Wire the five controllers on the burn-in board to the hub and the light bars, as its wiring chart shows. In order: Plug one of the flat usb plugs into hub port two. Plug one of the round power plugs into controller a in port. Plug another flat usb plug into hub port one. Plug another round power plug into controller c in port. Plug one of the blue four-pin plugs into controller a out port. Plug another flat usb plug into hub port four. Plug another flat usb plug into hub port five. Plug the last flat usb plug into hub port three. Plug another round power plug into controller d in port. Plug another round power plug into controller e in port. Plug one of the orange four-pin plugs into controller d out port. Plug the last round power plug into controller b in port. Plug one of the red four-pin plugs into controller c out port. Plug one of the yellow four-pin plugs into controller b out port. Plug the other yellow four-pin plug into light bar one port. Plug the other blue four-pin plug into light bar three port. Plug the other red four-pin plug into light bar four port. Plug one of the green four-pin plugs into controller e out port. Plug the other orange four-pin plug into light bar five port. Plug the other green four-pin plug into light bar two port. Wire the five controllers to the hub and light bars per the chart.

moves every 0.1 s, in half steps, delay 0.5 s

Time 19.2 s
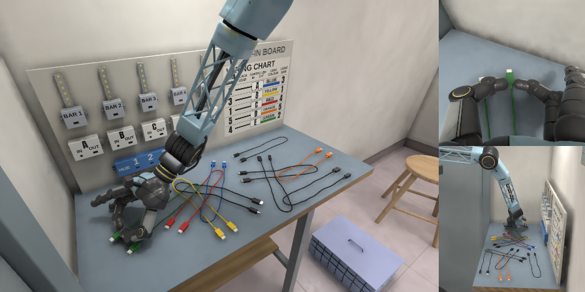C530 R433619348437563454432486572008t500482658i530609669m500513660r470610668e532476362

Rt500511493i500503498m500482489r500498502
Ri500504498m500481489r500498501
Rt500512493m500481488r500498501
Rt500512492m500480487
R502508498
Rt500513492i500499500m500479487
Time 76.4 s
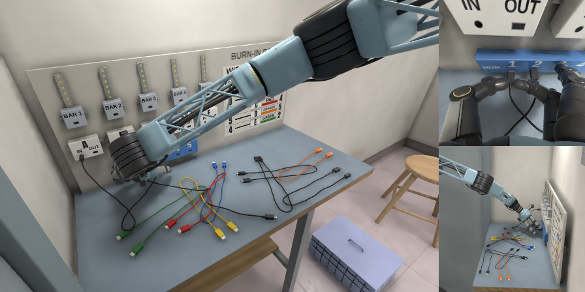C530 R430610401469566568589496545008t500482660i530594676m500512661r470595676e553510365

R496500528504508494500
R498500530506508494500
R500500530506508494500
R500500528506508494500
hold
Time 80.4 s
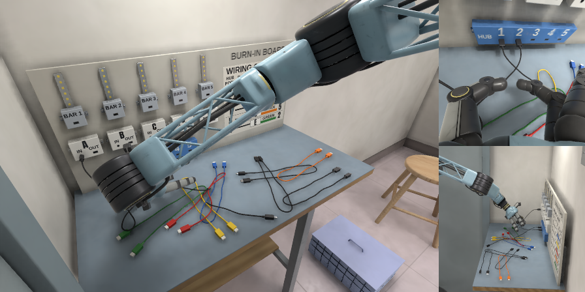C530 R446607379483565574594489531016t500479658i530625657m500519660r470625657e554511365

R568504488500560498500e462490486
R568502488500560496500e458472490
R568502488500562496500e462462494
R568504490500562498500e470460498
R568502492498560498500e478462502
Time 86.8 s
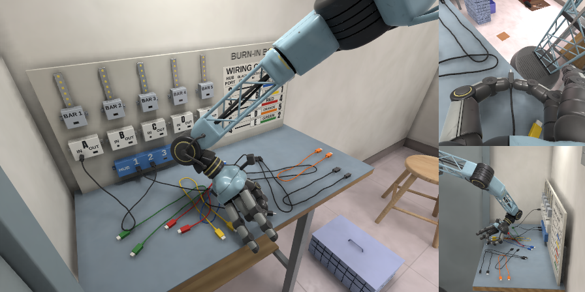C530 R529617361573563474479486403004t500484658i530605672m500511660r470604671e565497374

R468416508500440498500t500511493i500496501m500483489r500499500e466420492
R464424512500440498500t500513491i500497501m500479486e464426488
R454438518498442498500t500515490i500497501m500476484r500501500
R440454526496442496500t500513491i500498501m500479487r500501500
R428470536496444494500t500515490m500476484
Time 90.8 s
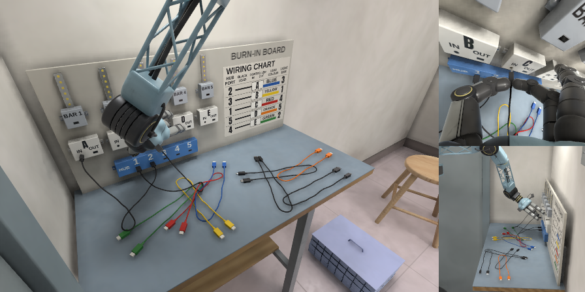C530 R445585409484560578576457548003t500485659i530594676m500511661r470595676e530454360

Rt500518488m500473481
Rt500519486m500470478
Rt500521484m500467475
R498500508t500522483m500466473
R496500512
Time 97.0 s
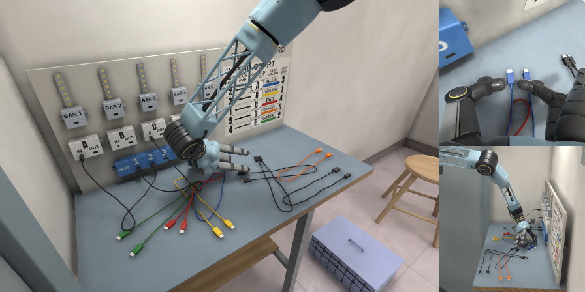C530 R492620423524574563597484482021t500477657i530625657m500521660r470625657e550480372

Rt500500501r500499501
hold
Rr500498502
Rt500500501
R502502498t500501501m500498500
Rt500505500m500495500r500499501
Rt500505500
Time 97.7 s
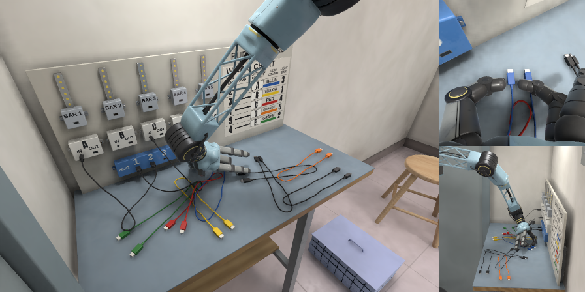C530 R492622423524574563597484483021t500477657i530625657m500521660r470626656e550482371

Rm500495500
Rt500503500m500495500
Rt500503500m500495500
Rt500503500m500499500
Rt500502498i500498502m500495497r500498502
Rt500503498i500497503m500494497r500497503
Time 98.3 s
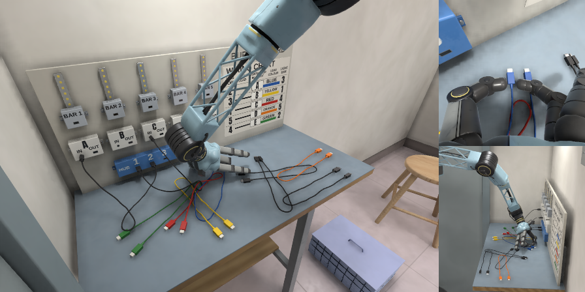C530 R493622423524574563597484483014t500480658i530625657m500517660r470626656e550482371

R500496500r500496504
R500492498
R500484498i500498501r500496503
R504476494t500504498i500498501m500493497r500497502
R510464492i500498502r500497503e522470512
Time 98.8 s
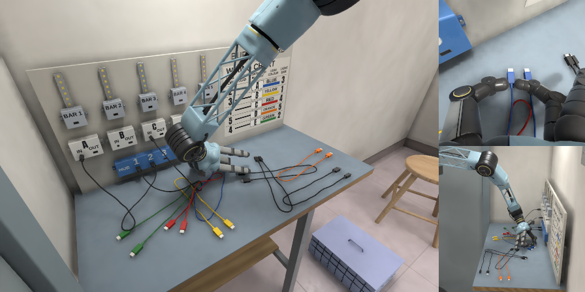C530 R492622423524574563597484483009t500482658i530625657m500514660r470626656e550482371

R520454488500498500500t500505497i500493505m500492496r500493506e530458516
R532442486t500506497i500492506m500491496r500492506e536440518
R544432482500496500500i500494504m500490495r500496503e540424518
R552424480t500507496i500495503
R554418480500496500500t500508496i500497502m500489494r500499501
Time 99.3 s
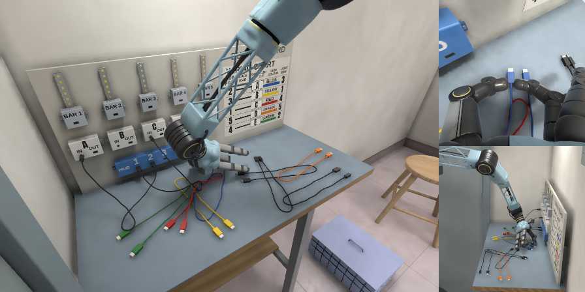C530 R493619422523574563597484483008t500482658i530620661m500513660r470620661e551479372

R556422478m500488493r500498501
R554420476498496498500t500509495m500487493r500499501
R548424468498494498500
R538428458500492500500t500510494m500486492r500499500e542428496
R524438442500488500500m500485491r500502499
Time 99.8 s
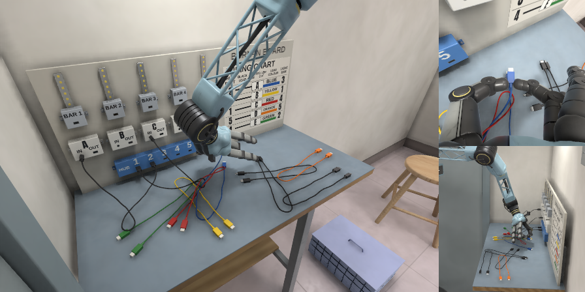C530 R502602418521574564598485485007t500482658i530612666m500513660r470614666e560462377

R514444426500484498500
R504448418500482498500t500511493m500484490r500498501
R498452412500480498500t500512493i500499501m500483490r500498501
R498452412500478498500e498456484
R498454412500480500500i500498501m500482489r500497502
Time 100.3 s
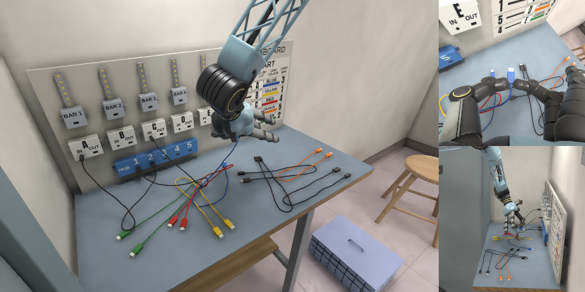C530 R514584411518574565598485490007t500482658i530610668m500513660r470614666e573440378

R492456416498480500500t500513492i500498501m500481488r500496502
R480460422500482500500
R460472432500484498500t500514491i500499501m500480487r500497502
R440480444500486498500
R422488454500490500500t500515491i500497502m500478487r500497502e444506486
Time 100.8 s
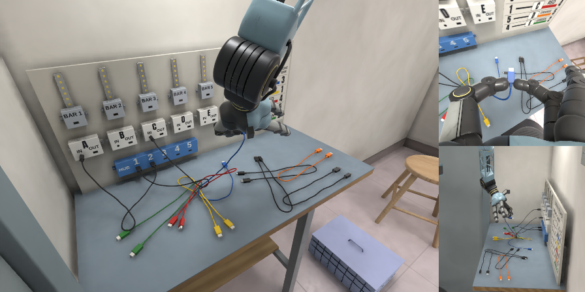C530 R516568388506574567598484509007t500482659i530610668m500513660r470612667e575425374

R414494460500492500500t500514491i500495503m500480488r500494503e438514486
R408496462498492500500t500512492i500494504m500483490r500493504e438512484
R406494464498490500500i500493503r500492504e436512478
R406494464500490500500i500495503r500493504e438514478
R406496464500490500500e438516478
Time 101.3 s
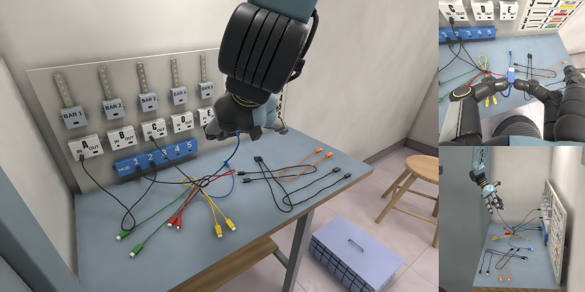C530 R508559368495574567595484525007t500482659i530608670m500513660r470608670e568418369

R408498466500492502500i500496502r500497501e442518478
R406498472500492502500i500498501r500498501e446518478
R408506486498492502500
R410514506498494502500t500513492i500499500m500481489
R412524530498496502500
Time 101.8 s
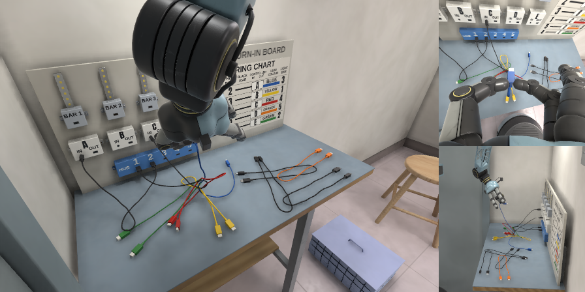C530 R486557359490574566593484532007t500482659i530600674m500513661r470599674e551421364

R410532546496496504500t500515490m500478486
R412538554t500517488i500499500m500475483
R412538558496496504500t500519487m500472480e476560502
R412538558496496504500t500520486m500470478
R412540560496498506500t500522485m500468477
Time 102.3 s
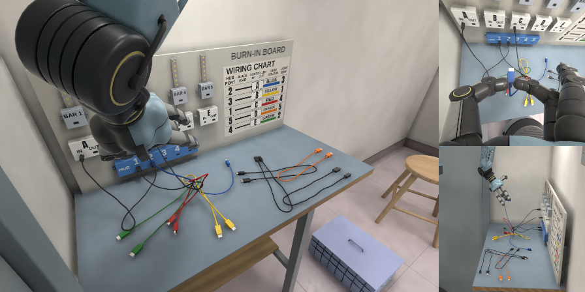C530 R459558353485574565591485539007t500483659i530597676m500513661r470595676e536427358

R414540560498498506500t500522484i500501500m500468476r500501499
R420540558498496504500t500523484m500467476
R434538552498496504500t500523483m500467475
R448538546
R464536538t500524482i500499500m500466473
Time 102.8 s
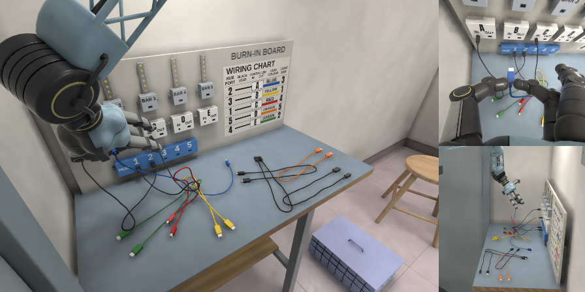C530 R434568367482576562590487541007t500483659i530595676m500513661r470595676e528441357

R478534532
R488524524r500499501
R494514518
R496504510500500502500t500522483i500499501m500467475r500498501
R500502504t500519486i500496502m500471480r500495502
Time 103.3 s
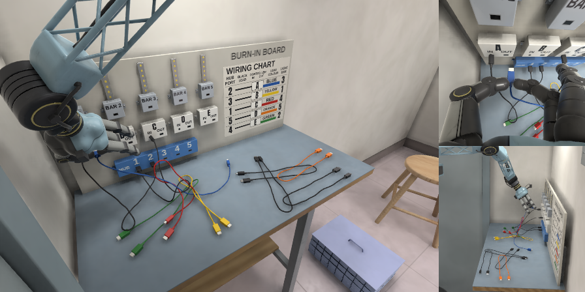C530 R414579381480577560590490543007t500483659i530596676m500513661r470596676e520456353

Rt500516489i500492503m500476485r500494503
Rt500513491i500494502m500481489r500494502
Ri500499500m500482490r500499500
Ri500503499m500482489r500502499
R500500500500500502500
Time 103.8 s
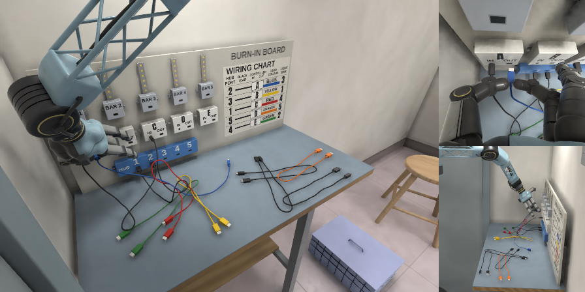C530 R410585386479577560590491543007t500483659i530595676m500513661r470595676e518463352

R496498502496498508500t500512492i500504499r500504498
R494498506492498512500
R496498508494498510500t500513491i500502499m500480487
R496500506t500512492m500481488
R496500506r500501500
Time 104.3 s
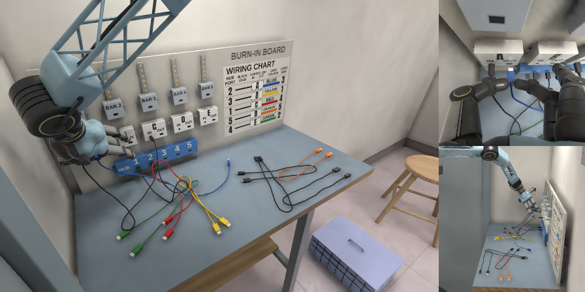C530 R410585386479577560590491543007t500483659i530589678m500513662r470589678e518463352

R496500506
R496500508502504498500
R496500508504506494500
R496500506t500514491i500501500m500478486
Rt500516490m500475483
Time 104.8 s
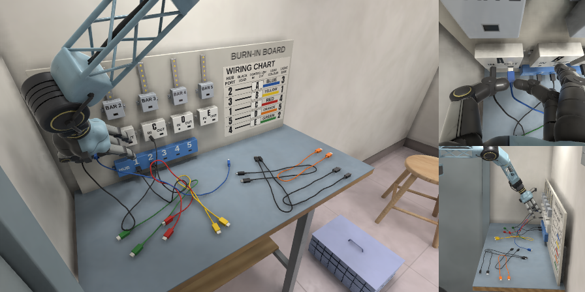C530 R408585388473578557590499544007t500483659i530594677m500513662r470594676e521463354

R498498506t500518488m500471480
Rt500520486m500469476
Rt500522484m500466473
Rt500523484m500465472
hold
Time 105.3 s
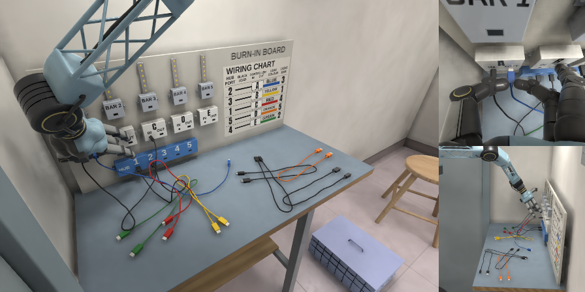C530 R408585388477577559591495542007t500483658i530594676m500513662r470595676e518464352

hold
R498500514
R498502520
R498502522500502500500
R494502524
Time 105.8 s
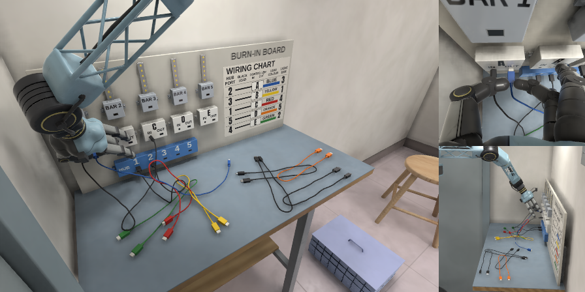C530 R408585388477577559591495542007t500483659i530595676m500513662r470595676e518464352

R494502526502504498500
R494504526502506498500
R496504526502506498500
R498502524502504498500
hold
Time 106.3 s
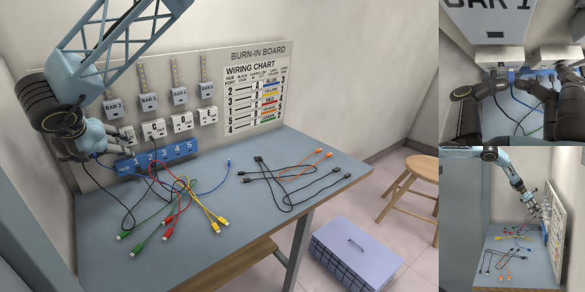C530 R407585389476578558590496542007t500483659i530595676m500513662r470595676e518465352

hold
R498504522
R498502516
R500500506
R500500500t500512493m500480488
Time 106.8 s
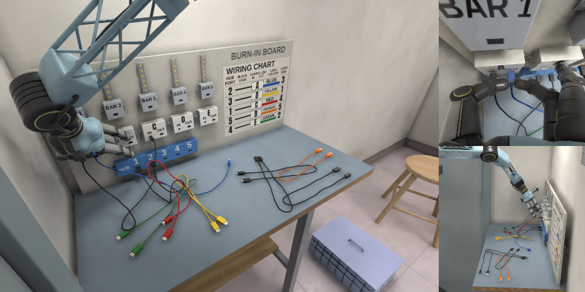C530 R407585390479578559592495538007t500483658i530595676m500514662r470595676e517466351

Rt500500499m500499500
Rt500499500m500501500
hold
R498502500t500499500m500502500
Rt500498500m500502500
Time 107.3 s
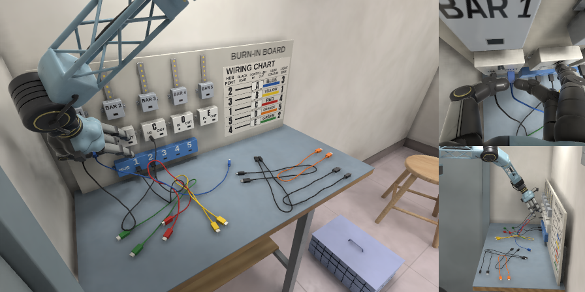C530 R407584390480578560592495538007t500483658i530595676m500513662r470595676e517466351

R500500500t500494500i500502499m500506500r500502499
R502500502t500493500i500507496m500506499r500515492
Ri500522487m500503498r500520489
Ri500518489r500520488
R502496496t500495500i500516489m500501499r500516489
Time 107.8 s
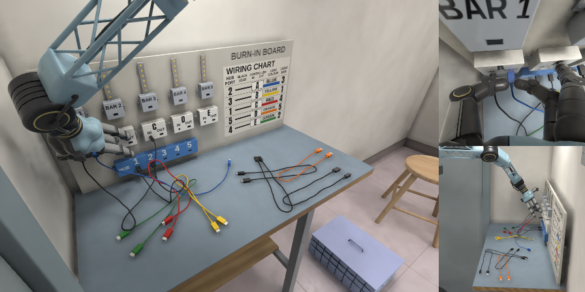C530 R407584390480577560592495538008t500483658i530595676m500514662r470595676e516466351

R504488490t500495501i500511491r500511491
R514476484i500509493
R524466480502502500500t500501500i500506495
R544466480502504500500t500503500r500502498e526460520
R566472486502508498500t500504500i500501499e534462526
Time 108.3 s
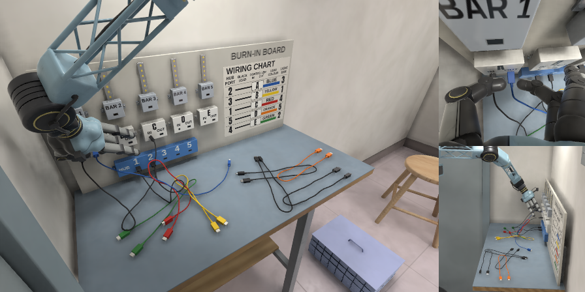C530 R407584390480577560592495538019t500477657i530612667m500519660r470613667e516466351

R592484494504512498500r500501499
R610492502506516498500
R620502508506518498500
R620508518506518498500
R620516530506518498500
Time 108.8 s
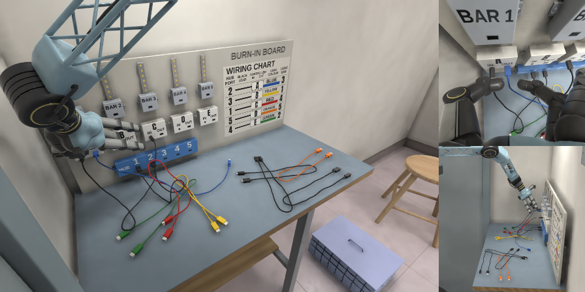C530 R412578385480577561593495537023t500474658i530624658m500520660r470624658e520458353

R618524540506518496500e548500530
R614530548506518496500e548510530
R612536552508518496500e546516528
R608540552508518496500
R602546552506518496500
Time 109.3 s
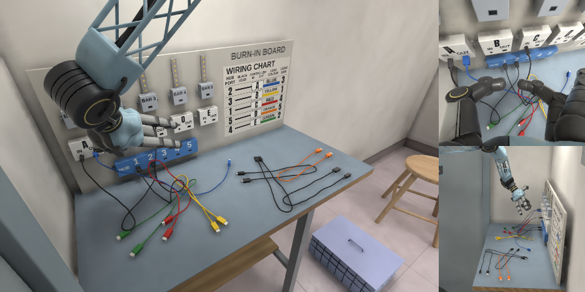C530 R438576386488574566596493526020t500477658i530625657m500521660r470624657e532448361

R596556552506518496500
R592568550508518496500
R586576548508518498500
R578576546506516498500
R568568540504514496500
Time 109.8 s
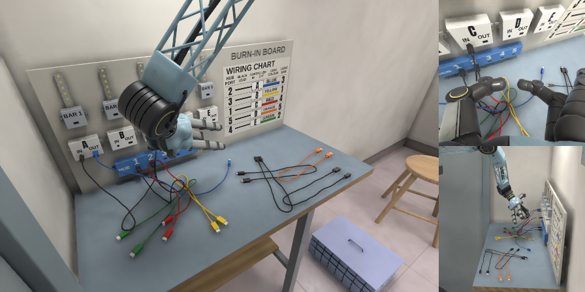C530 R471585399502569572599489508020t500477658i530625657m500521660r470624657e545451369

R554554532504512496500e516554506
R534534520504508498500
R518518510
R506504504
hold
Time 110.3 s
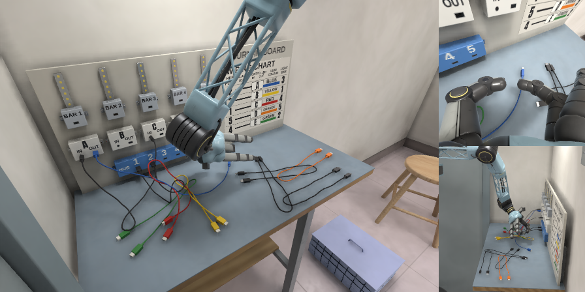C530 R495603413515565575599487492020t500477658i530625657m500521660r470624657e552464373

R502500500
hold
R500500500
R500504502502502500500t500502500m500498500
R504510508504508500500t500502499i500498502m500495498r500498502
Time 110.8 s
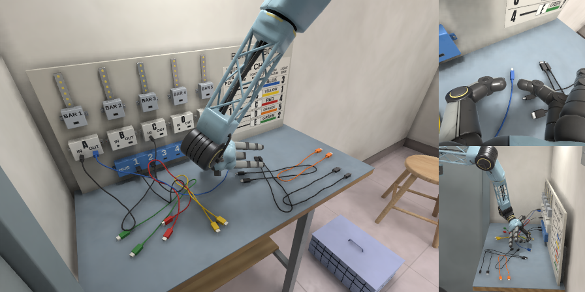C530 R504611418521563575598486485020t500477658i530625657m500521660r470624657e554472374

R506518514506512500500t500501500i500501500m500499500r500501500
R508526520510516500500t500502499i500499500m500497499r500500501
R510530522512518498500t500506497i500497503m500492496r500495504
R510530518510516498500t500500499i500500499m500499500r500499500
R506524512506510500500t500500501i500504496m500503502r500502498
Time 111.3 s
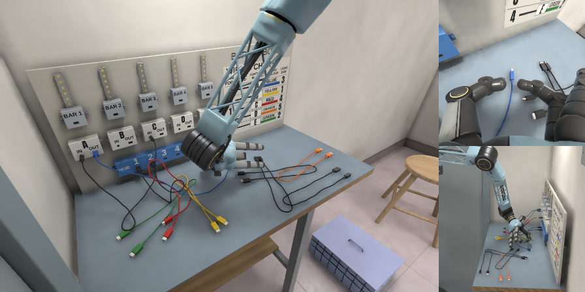C530 R504612418522562575598486484019t500478658i530625657m500520660r470624657e554473374

R504518508504506500500i500504497m500505503
R502516504502502500500
R500512502
R500508502
R502506500
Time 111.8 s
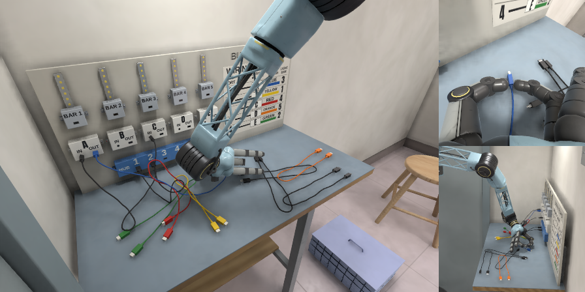C530 R506619424533556576594487469010t500481656i530622660m500514658r470622659e550484371

Rr500499501
Rr500498502
hold
hold
Rt500504500m500497500r500499501
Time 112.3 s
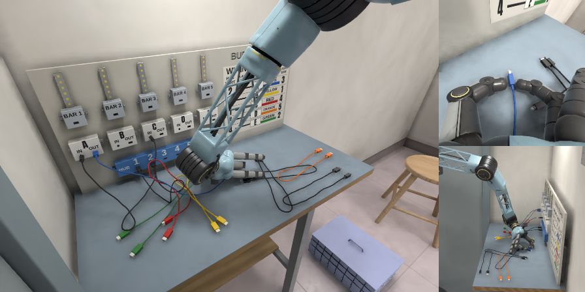C530 R507622425534555576594487467015t500480658i530624658m500518660r470626656e548488370

Rt500505500m500495500
Rt500505500m500495500
Rt500504500m500495500
Rt500499500m500499500
Rt500508495i500499501m500486492r500495504
Rt500516489i500496504m500474482r500493506
Rt500522485i500492507m500467475r500493506
R500500500i500491507r500493506
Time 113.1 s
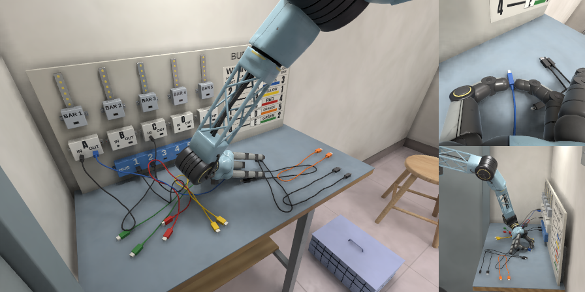C530 R507622425535555576594486467008t500483658i530623658m500514660r470626656e548488370

R500494500i500492506m500469477r500493506
R500482496502502504500i500492506r500493506
R502470486502506502500i500492505r500492506
R502460470502514502500t500520487i500493505m500470479r500492506
R504454450500524502500t500517490m500474483r500492506
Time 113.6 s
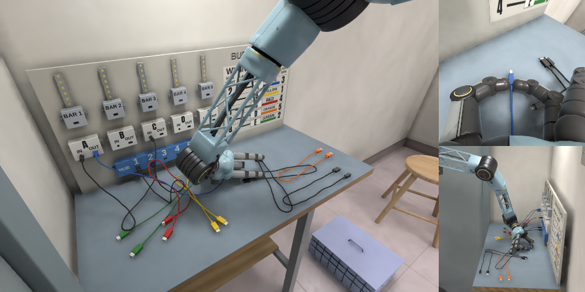C530 R507622424535555576593486467004t500485657i530620661m500511659r470624657e548488370

R508454434500534500500t500518488i500496502m500472481r500492505
R512460428500540498500t500520486i500501499m500469477r500492505
R514476424500546498500i500502499m500468476r500492505
R520494424500554498500i500498501r500492505
R526508424500558498500i500497502r500492504
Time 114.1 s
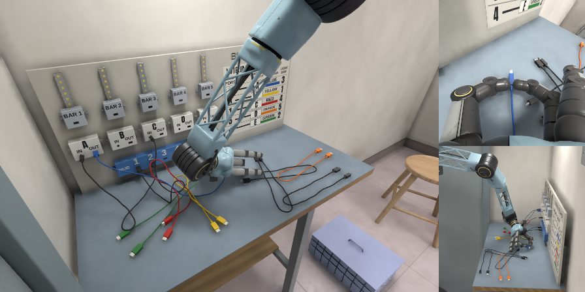C530 R507616421538555574592487463003t500485658i530607671m500512659r470615665e549484371

R528516426498560500500i500499501
R526518426498560500500i500499500e492536488
R524520426500560498500i500501499r500496501e476522482
R518524426500560498500e480522484
R514528430498558498500i500498501r500498501e494532488
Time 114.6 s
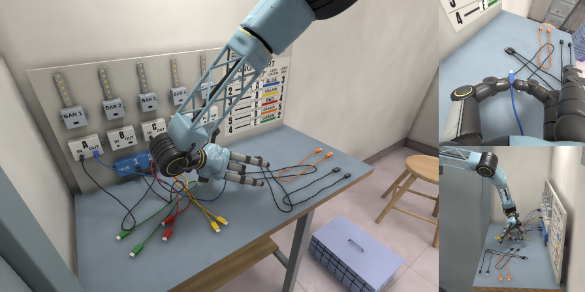C530 R512608402562555555572488431003t500485658i530606671m500512659r470603673e546484369

R512528440498550500500e498528492
R508530456498538500500e494522490
R504528472498524500500i500497501
R500524486
R500524494i500497501
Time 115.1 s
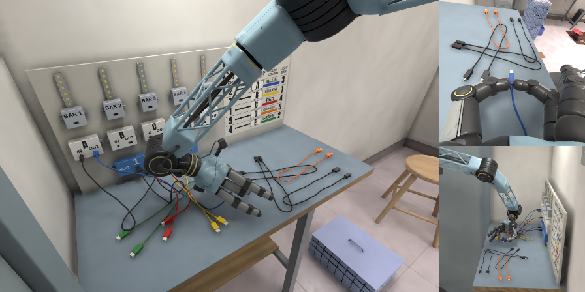C530 R519613381582555516527488404003t500485658i530604672m500512659r470595676e544493366

Ri500496502
R500518492
R500516492512504500500i500496502
hold
hold
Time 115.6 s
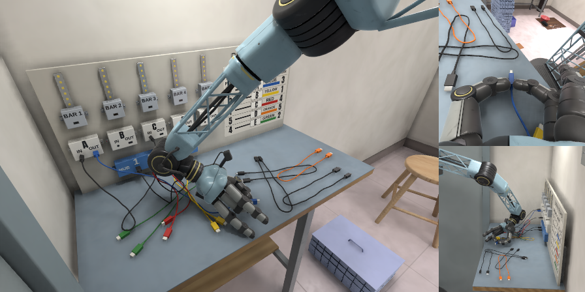C530 R521619371583555491499485401003t500485658i530600674m500512659r470595676e543498364

hold
R506514500514506498500
R516514506516512498500
R526512512516518498500
R530512516514520498500
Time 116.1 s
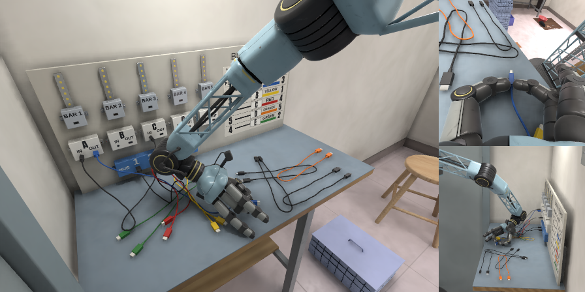C530 R521620371583555488498481402003t500485658i530595676m500512659r470594676e544500364

R524510514512516498500
R516508510
Rr500492505
R504506504510502496500
Rr500492505
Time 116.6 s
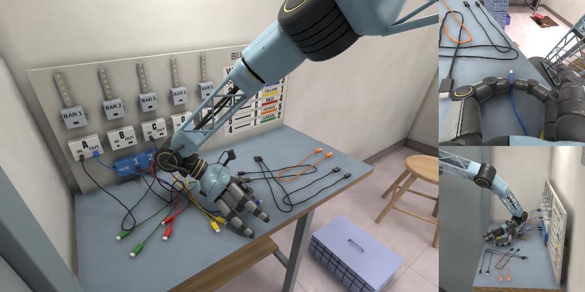C530 R523620373582555483491482402003t500485658i530595677m500512659r470600673e547501366

hold
R500500500500500500500
hold
Rr500492505
hold
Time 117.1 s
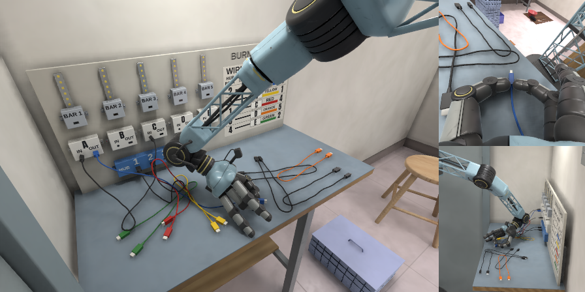C530 R527620374580555477484484403003t500485658i530595677m500512659r470609669e550501367

hold
Rr500496502
R500500500500500500500
hold
Rr500495502
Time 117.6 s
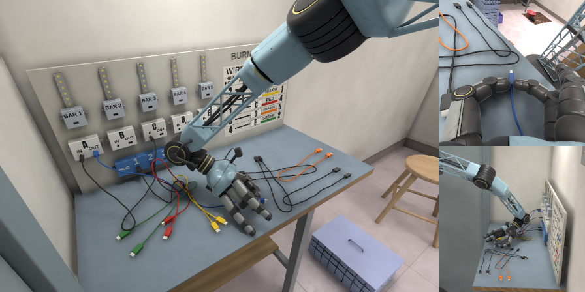C530 R527620374580555476483482403003t500485658i530595677m500512659r470605672e550501367

hold
R500500500500500500500r500495503
Rr500493503
hold
hold
Rm500469477
